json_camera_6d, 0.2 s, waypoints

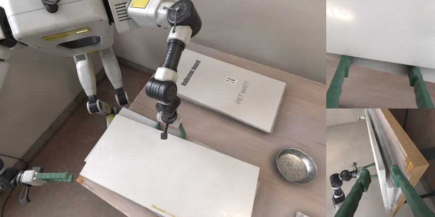R -425 306 842, 100 0 9, -8 51 86, 44. L 36 109 926, 7 50 87, -92 -31 25, 124. Camera 926, -6 -50 -86
{"right": {"position": [-0.425, 0.306, 0.842], "rotation": [0.044, 0.861, -0.507, -0.078, 0.508, 0.858], "gripper": 0.044}, "left": {"position": [0.036, 0.109, 0.926], "rotation": [-0.396, 0.810, -0.433, -0.916, -0.313, 0.252], "gripper": 0.124}}

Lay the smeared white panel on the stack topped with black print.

{"right": {"position": [-0.422, 0.310, 0.848], "rotation": [0.043, 0.861, -0.507, -0.079, 0.509, 0.857], "gripper": 0.044}, "left": {"position": [0.026, 0.125, 0.918], "rotation": [-0.396, 0.805, -0.441, -0.916, -0.313, 0.251], "gripper": 0.124}}
